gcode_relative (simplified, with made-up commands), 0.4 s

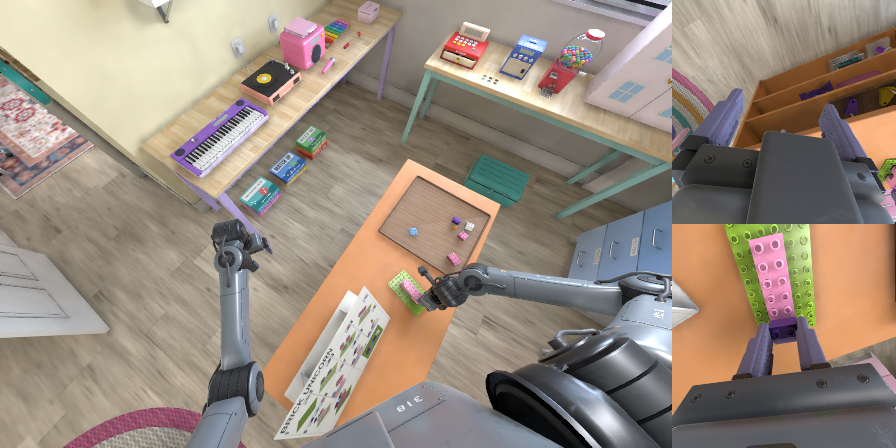R 162 -357 860, 0 0 -100, 28 -96 0, 30. L 529 154 959, 0 0 -100, 0 -100 0, 94. Base. Camera 214 -23 1731, 37 -16 -91, -39 -92 0

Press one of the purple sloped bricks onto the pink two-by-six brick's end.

T1 G91 G1 X1.2 Y0.8 Z5.4 A0.0 B0.0 C0.0 S0.0
